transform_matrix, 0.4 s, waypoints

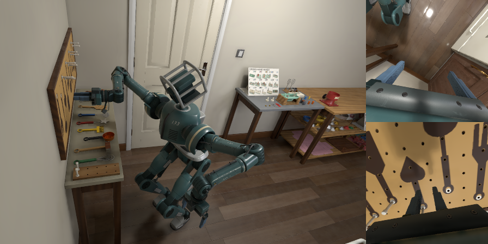R 543 -265 366, 92 -38 1, 38 92 0, 28. L 317 471 57, 0 0 -100, 0 100 0, 110. Base. Camera 860 816 961, -61 -58 -54, -75 65 15
right matrix: 0.006 0.385 0.923 0.543 -0.007 0.923 -0.385 -0.265 -1.000 -0.004 0.008 0.366; gripper: 0.028
left matrix: -1.000 0.000 0.000 0.317 0.000 1.000 0.001 0.471 0.000 0.001 -1.000 0.057; gripper: 0.110
base: 0.000 0.000 0.000

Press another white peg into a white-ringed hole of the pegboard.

right matrix: -0.405 0.385 0.830 0.573 0.163 0.923 -0.348 -0.199 -0.900 -0.005 -0.436 0.268
left matrix: -1.000 0.001 0.000 0.317 0.001 1.000 0.001 0.471 0.000 0.001 -1.000 0.058
